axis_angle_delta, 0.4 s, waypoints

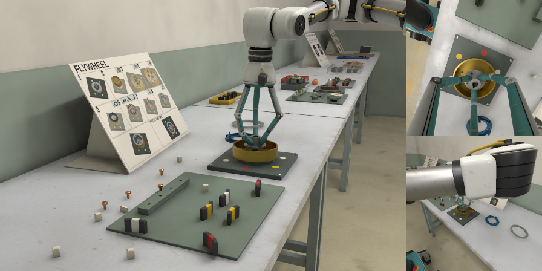R 509 -150 59, 2 0 -100, 99 -14 2, 20, tips 0 -14 198, 14 9 198, -17 9 199. Base. Camera 208 857 356, 39 -88 -26, -91 -41 0

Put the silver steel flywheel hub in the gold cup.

position: -0.1 0.0 -0.5; rotation: 0.84 -0.49 0.22 0.1; gripper: 2.4; thumb: 0.0 2.2 -0.8; index: -3.5 -1.9 -1.9; middle: 3.7 -1.9 -1.9
base: 0.0 0.0 0.0
